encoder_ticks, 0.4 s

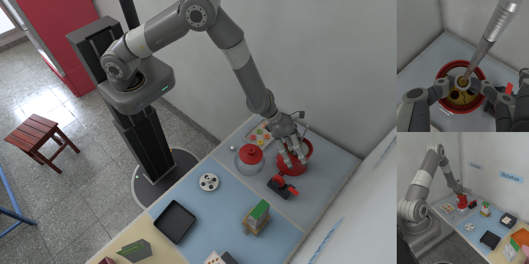R joints -32 53 -1 101 22 -20 78, 689 357 164, 62 27 -74, 48 -87 9, 28, tips 0 -27 175, 30 115 165, 0 24 177, -30 113 167. Torso joints 972. Base. Camera 844 -280 1012, -49 37 -79, 70 71 -10
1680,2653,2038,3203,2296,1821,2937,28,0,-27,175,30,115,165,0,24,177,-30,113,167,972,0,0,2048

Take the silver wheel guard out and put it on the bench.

1658,2561,2010,3231,2303,1896,2902,13,0,-14,171,30,105,171,0,5,170,-30,104,173,972,0,0,2048
